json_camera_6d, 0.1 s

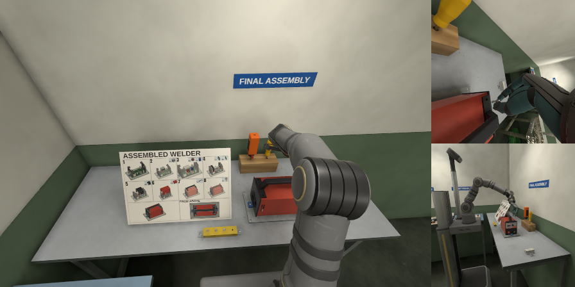R 329 106 703, 19 91 37, 84 -35 43, 0, tips 13 31 105, 13 50 105, 5 37 61. Base. Camera 715, 0 -77 -64
{"arm": {"position": [0.329, 0.106, 0.703], "rotation": [-0.516, -0.228, 0.826, 0.836, -0.346, 0.427], "gripper": 0.000, "thumb": [0.013, 0.031, 0.105], "index": [0.013, 0.050, 0.105], "middle": [0.005, 0.037, 0.061]}, "base": [0.000, 0.000, 0.000]}

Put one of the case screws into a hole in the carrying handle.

{"arm": {"position": [0.342, 0.119, 0.717], "rotation": [-0.518, -0.231, 0.824, 0.834, -0.352, 0.425], "gripper": 0.000, "thumb": [0.013, 0.032, 0.105], "index": [0.013, 0.048, 0.105], "middle": [0.005, 0.037, 0.062]}, "base": [0.000, 0.000, 0.000]}
